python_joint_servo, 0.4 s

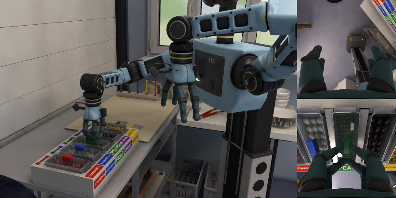R joints 64 29 -65 83 -114 98 -2, 526 -140 117, 0 0 -100, -64 -77 0, 11, tips 18 -14 130, 19 14 130, -19 6 127, -19 -6 127. L joints -10 131 33 127 -47 80 -42, 347 221 338, 0 0 -100, 0 -100 0, 112, tips 19 66 131, 19 -66 131, -19 -66 131, -19 66 131. Torso joints 783. Base. Camera 703 899 619, -34 -88 -32, -93 36 1
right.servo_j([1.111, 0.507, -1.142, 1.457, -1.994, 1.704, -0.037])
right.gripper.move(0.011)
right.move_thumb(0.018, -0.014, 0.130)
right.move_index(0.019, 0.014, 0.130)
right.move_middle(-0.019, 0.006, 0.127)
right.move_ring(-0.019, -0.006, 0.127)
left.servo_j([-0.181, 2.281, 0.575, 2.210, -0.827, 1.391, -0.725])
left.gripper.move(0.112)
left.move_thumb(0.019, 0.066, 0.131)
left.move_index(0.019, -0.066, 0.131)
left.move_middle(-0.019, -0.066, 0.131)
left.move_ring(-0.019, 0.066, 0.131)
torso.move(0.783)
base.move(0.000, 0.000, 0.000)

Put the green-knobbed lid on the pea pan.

right.servo_j([1.137, 0.531, -1.123, 1.496, -1.964, 1.748, -0.043])
right.gripper.move(0.017)
right.move_thumb(0.018, -0.015, 0.130)
right.move_index(0.019, 0.016, 0.130)
right.move_middle(-0.019, 0.007, 0.126)
right.move_ring(-0.019, -0.008, 0.127)
left.servo_j([-0.180, 2.281, 0.575, 2.210, -0.826, 1.391, -0.724])
